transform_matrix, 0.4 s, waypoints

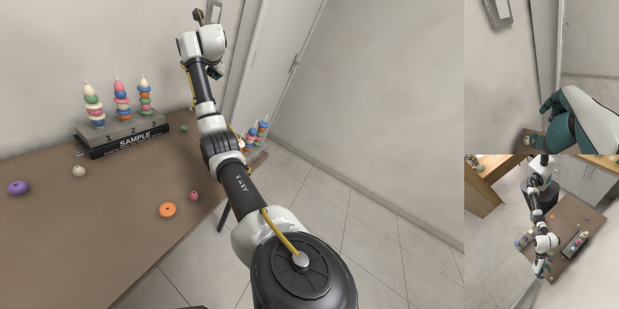R 608 -682 207, 63 -12 -77, -19 -98 0, 24, tips 15 20 124, 15 74 126, 7 43 74, -10 40 66, -21 39 59. Base. Head -60 33. Camera 170 -82 426, 26 -73 -63, -84 -50 23
matrix: 0.753 -0.194 0.629 0.608 -0.148 -0.981 -0.124 -0.682 0.641 0.000 -0.768 0.207; gripper: 0.024; thumb: 0.015 0.020 0.124; index: 0.015 0.074 0.126; middle: 0.007 0.043 0.074; ring: -0.010 0.040 0.066; little: -0.021 0.039 0.059
base: 0.000 0.000 0.000
head: -1.051 0.568

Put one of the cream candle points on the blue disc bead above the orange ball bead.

matrix: 0.746 -0.244 0.620 0.650 -0.186 -0.970 -0.158 -0.705 0.640 0.003 -0.768 0.050; index: 0.015 0.074 0.125; middle: 0.006 0.043 0.074
